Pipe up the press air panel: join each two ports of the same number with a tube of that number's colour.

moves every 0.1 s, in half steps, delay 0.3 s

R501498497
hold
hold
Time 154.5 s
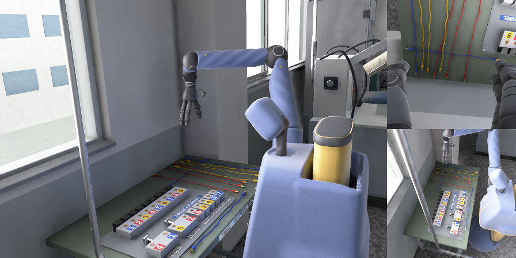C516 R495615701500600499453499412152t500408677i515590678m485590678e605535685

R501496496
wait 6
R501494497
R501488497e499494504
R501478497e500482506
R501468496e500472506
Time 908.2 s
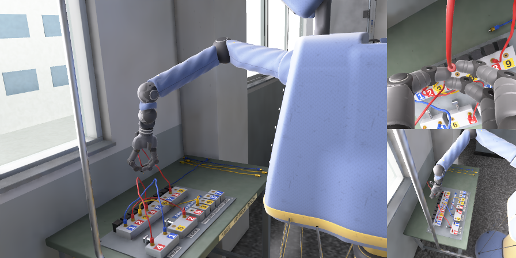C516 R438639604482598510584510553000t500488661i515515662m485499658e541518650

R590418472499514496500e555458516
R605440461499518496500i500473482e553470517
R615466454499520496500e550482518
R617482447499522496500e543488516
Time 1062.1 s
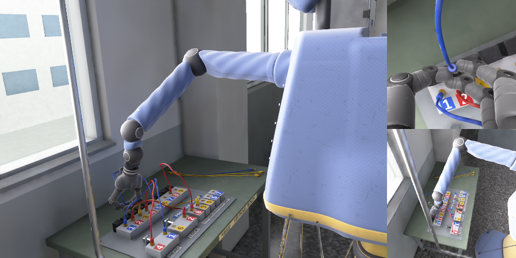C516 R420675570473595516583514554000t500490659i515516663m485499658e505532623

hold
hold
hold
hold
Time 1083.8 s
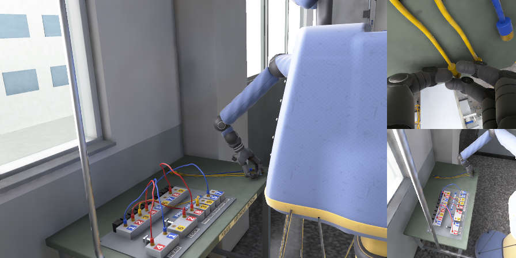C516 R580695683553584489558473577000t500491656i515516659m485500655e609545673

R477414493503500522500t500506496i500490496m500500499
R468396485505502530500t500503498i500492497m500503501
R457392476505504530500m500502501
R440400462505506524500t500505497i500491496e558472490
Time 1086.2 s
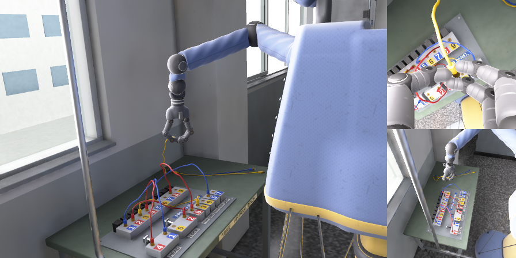C516 R471622623494600507594503533000t500489658i515515660m485501656e570505662

R390538463512508511500e398528454
R404550461509502510500e407536456
R419556460507496508500e421548462
R428568457507492508500e431564467
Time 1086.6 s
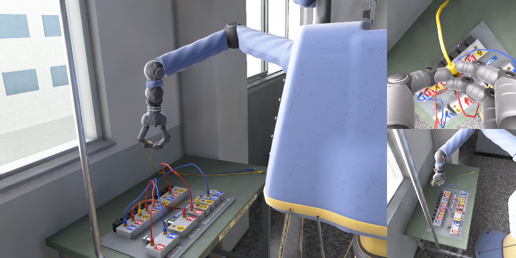C516 R444628615488598514597508524000t500489658i515515660m485501656e545508652

R433582452506488506500
R433590447506484506500
R435594445506484506500
R437594446506484506500
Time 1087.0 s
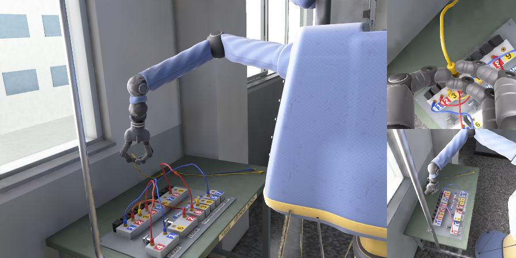C516 R426643606484597517595511529000t500489658i515515660m485501656e527519642

R440592448504482507500
R460584445500480508500
R491576444497480509500e489554491
R514558452495482510500
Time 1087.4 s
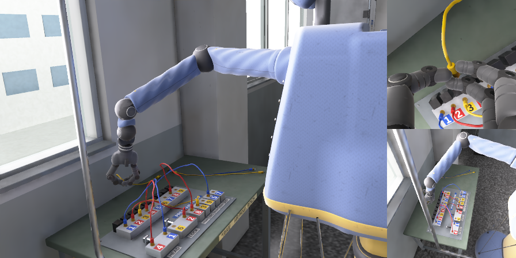C516 R411664593478596518590513541000t500489658i515515660m485501656e512533631

R525536465494484508500
R519516481
R510508491498496501500t500506497m500499500
R501500496498498501500t500503499i500491496m500502501
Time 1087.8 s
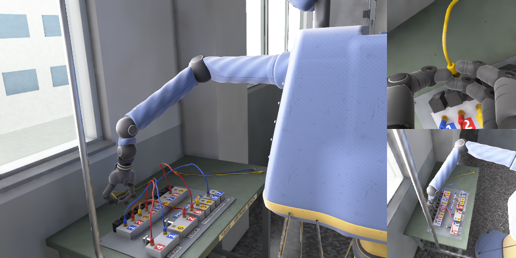C516 R411677582471595511583519552000t500489658i515515660m485501656e512541631

Rt500502499i500492496
Rm500502501
Rt500503499
R508502498t500505498i500491495m500500501
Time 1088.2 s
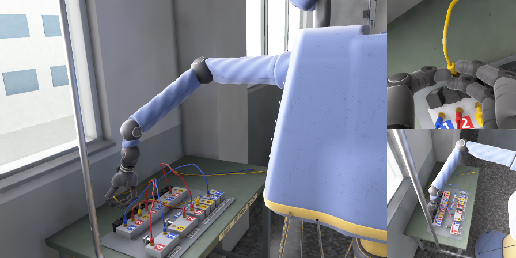C516 R412679581470595510582521553000t500489658i515515660m485502657e513542632

R520516492t500506497i500490494m500499499
R526524488
R520518492
R513508494t500503499i500492496m500501501
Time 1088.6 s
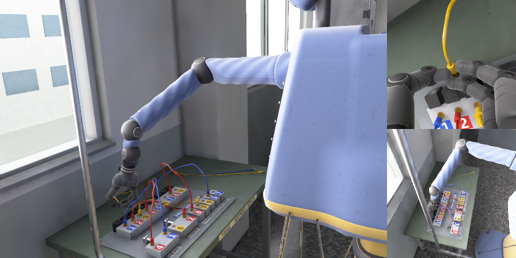C516 R414680581470595509582521553000t500489659i515515660m485502657e514543633

R508500493
R508498493t500504498i500491495
R508500493t500505497i500490494m500499500
R508498493t500507496i500489494m500499499
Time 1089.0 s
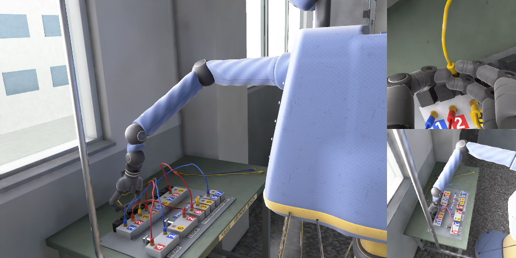C516 R417683579470595509582521553000t500488659i515515660m485502657e515545633

R510498493i500488493m500499499
R510496493t500509495m500498499
R510492493t500510494i500487493
R512492490
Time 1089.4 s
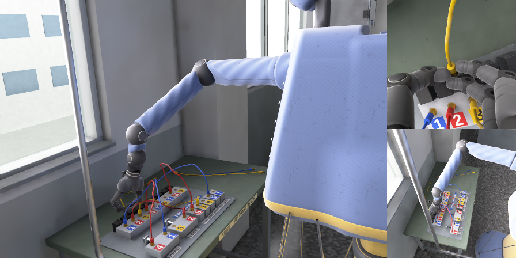C516 R419683579470595510582521553000t500488659i515515660m485501657e515545634

R512492490
R508492491
R505494494
hold
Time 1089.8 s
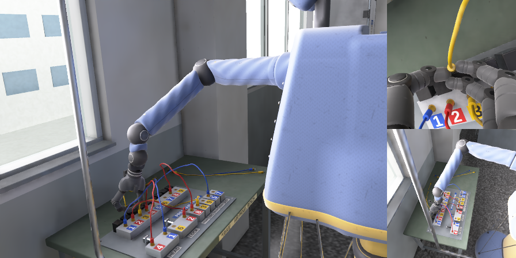C516 R420682578470595510582521553000t500487660i515515661m485501657e516544634

Rt500510493i500488493m500499499
Rt500511493i500487493
Rt500510493
hold
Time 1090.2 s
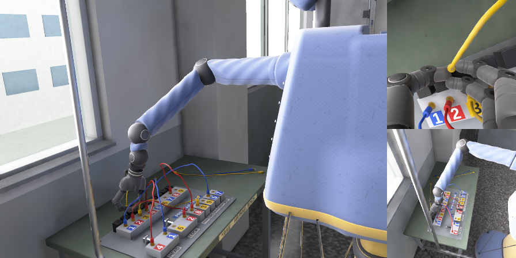C516 R421682578470595510582521553000t500487660i515515661m485501657e516544634

Rt500511493
hold
Rt500514490i500484491m500496497
Rt500521485i500479487m500491493
